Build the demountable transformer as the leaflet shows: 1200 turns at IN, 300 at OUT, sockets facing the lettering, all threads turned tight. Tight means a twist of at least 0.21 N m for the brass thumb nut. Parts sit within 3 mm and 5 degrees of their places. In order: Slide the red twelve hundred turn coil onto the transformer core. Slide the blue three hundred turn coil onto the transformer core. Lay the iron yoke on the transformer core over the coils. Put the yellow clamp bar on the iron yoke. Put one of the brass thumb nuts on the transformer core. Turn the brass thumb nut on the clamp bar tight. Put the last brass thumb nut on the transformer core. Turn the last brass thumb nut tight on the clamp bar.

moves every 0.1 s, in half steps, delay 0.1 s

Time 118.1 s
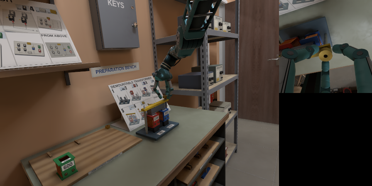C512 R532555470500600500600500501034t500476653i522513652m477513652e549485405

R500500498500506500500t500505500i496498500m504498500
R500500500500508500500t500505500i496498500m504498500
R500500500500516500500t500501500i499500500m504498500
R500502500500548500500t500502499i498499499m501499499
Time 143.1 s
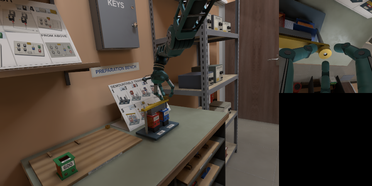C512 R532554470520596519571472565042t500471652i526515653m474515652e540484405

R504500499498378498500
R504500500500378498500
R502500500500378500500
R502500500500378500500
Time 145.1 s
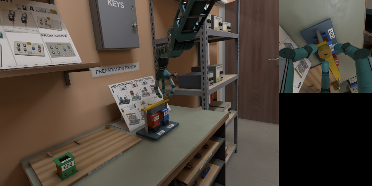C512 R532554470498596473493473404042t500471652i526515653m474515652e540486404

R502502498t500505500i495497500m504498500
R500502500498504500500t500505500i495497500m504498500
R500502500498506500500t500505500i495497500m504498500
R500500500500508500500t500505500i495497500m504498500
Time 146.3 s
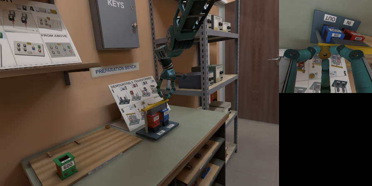C512 R532555470474596489412472462025t500479653i517510653m482511652e540485405

R499498494500624500500i488492493m511493494
R499498494498622500500m511493494
R499500496498622500500
R497500496498622500500
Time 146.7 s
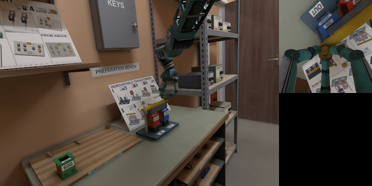C512 R532555470476596514415472545024t500479653i517510653m482511652e540484405

R497498496500622502500
R496498498500622502500
R496498500500622502500t500511495i488492494m511492494
R496498500500622500500i488492494m511492495
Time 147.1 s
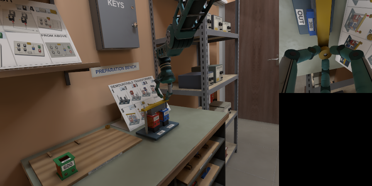C512 R532555470495596527482472594024t500479653i517510653m482511652e540483406

R496498500500622500500i488492494m511492495
R498498502500622502500i488492493m511492494
R498498504502622502500i488492493m511492494
R500498504502624500500i487491493m511492494
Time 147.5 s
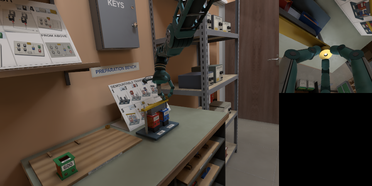C512 R532555470518596521561473574024t500480652i517510653m482510652e540483406

R500498504502624500500i487491493m510492494
R501498504502624500500i487491493m510492495
R501498504502624500500i487491493m510492495
R503498504502624500500i487491493m509493495
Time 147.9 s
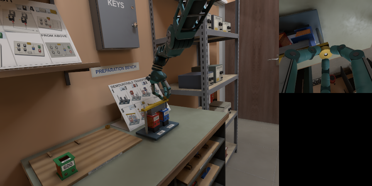C512 R531555470528596499596472499024t500480652i518510653m483510652e540484405

R504498502502622498500i487491493m509493495
R506498503502622498500i487491493m509493495
R506498503502614498500i487491493m509493495
R504498500502574498500i487490493m509493495
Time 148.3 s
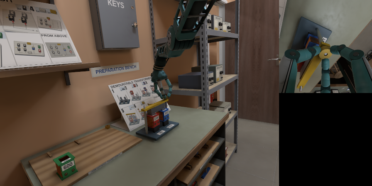C512 R531555470516596477560472425024t500479652i518510653m483510652e541485405

R502498500502530498500i487490493m509493495
Ri487490493m509493495
Ri487490493m509493495
Rt500508497i490493495m507494497
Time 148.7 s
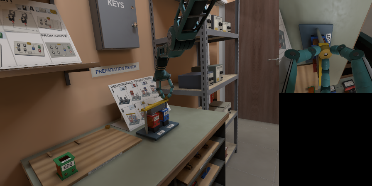C512 R532555470508596473532472409024t500479652i518510653m483510652e541485405

R500496498502496498500t500503499i497497499m502498499
R502494498502492498500t500499500i501500500m499500500
R502496498502488498500t500499500m499501500
R502498498504480500500t500498500i501501500m498501500
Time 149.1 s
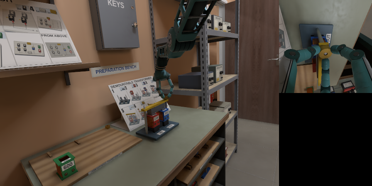C512 R532555470509596474535473410027t500478653i519511653m482511652e541486404

R500502496509448505500t500498500i502501500m498501500
R502504496517414510500t500495499i506504499m495503500
R502506496518396516500t500494499i507504499m495503500
R504504497514394520500i505503499
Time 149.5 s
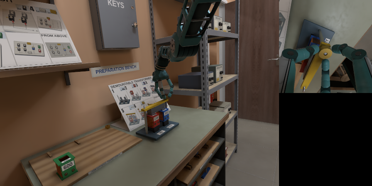C512 R532555470513598488572483432034t500474652i522513653m479512652e543492400

R504504499507402521500t500498500i502501500m497502500
R504502500504412521500
R502502502502432516500
R502500502501464508500
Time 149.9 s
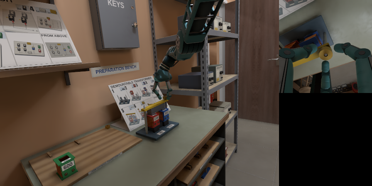C512 R532556470502600499600498493042t500471652i526515653m475515652e548489403

hold
R500498498
R500498498500500500500
R500500498
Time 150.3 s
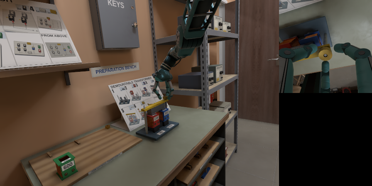C512 R532556470500600500600500502042t500471652i526515653m475515652e549484406

hold
hold
R500500500500502500500t500504500i495497500m503498500
hold
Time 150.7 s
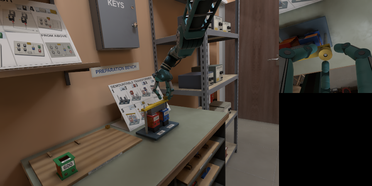C512 R532556470500600500600500502042t500471652i526515653m475515652e550484406

R500500500500502500500t500504501
R500500502500502500500t500504501i495497500m503498501
R500500500500504500500t500505500i495497500m503498500
R500500500500506500500t500506500i495497500m504498500
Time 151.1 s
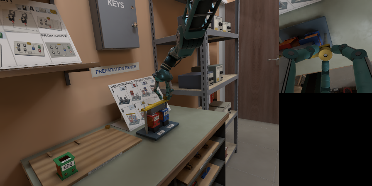C512 R532556470500600500600500501031t500476653i520511653m478513653e550485406

R500500498500508500500t500504500i499499500m505497500
R500500498500516500500t500501499
R500500498500546500500t500500499m504498500
R500500500500580500500t500507497i491495496m506497497
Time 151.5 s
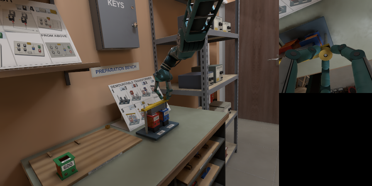C512 R532556470500600500600500490027t500478653i519511654m482510653e550487404

R500500500500600500500t500517493i480489489m516491490
R498500500500610500500t500525488i472484482m526485483
R498500500500614498500t500528485i469482478m529483479
R498498500502614498500
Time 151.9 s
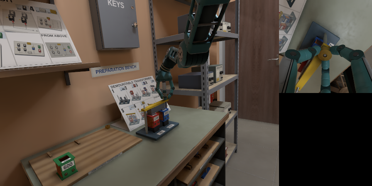C512 R532556470500600499567499426022t500480653i516509652m484509652e547500393

R500498502502582500500
R500498502502536500500i471482479
R500498502500508500500
hold
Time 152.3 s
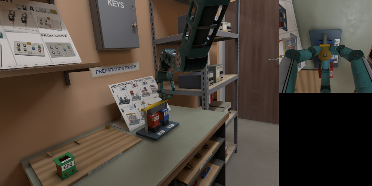C512 R532556470500600500527500404021t500480653i516509652m484509652e544505387

Rt500525487i473484482m526484482
R500498502500498500500t500512495i487492493m512492493
R500498502500494500500t500499500i500500501m500500501
R500498502500490500500t500499500i501500500m499500500
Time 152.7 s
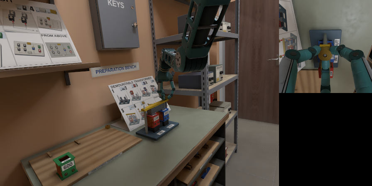C512 R532556470500600500527500404022t500480653i517510652m484509652e544505387

R500498502498486500500t500498500i501501500m499501500
R500500500498456500500t500498500i501501499m499501499
R500502500498418500500t500497499i502501499m498501499
R500502500500394500500
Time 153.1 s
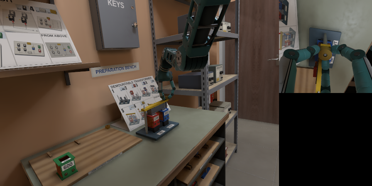C512 R532556470500600500549500413028t500477653i519511653m482511652e545504388

R500500500500386502500
R502498500500392502500t500501500i501501500
R500498500500404502500t500501500
R500500500500418502500m499501500
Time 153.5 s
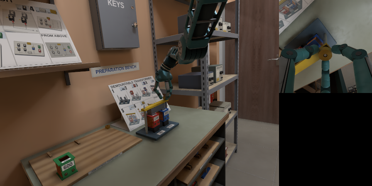C512 R532556470501600500596500472031t500475652i521512652m480512652e549495398

R500500500500450502500
R500498500
Rm499500501
hold
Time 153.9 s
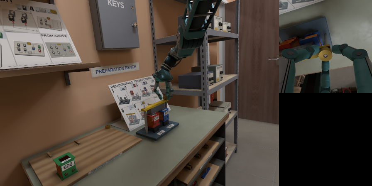C512 R532556470499600500600501502032t500476652i521512652m479512652e550485406

Rt500502500i498499500m501499500
Rt500504500i496498500m504498500
R500500500500502498500t500504500m504497500
R500500500500504498500t500504500i496498500m504498500
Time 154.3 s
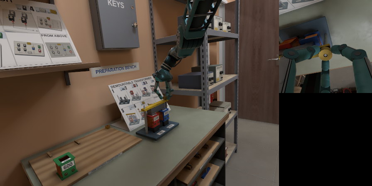C512 R532556470500600500600500502028t500478652i519511652m480511652e550484406

R500500498500506500500t500499500i499500500m504497500
R500500498500508500500t500505498i493496497m507496497
R500500500500516500500t500515493i481489489m518489489
R500500500500548500500t500524487i471483480m527484481
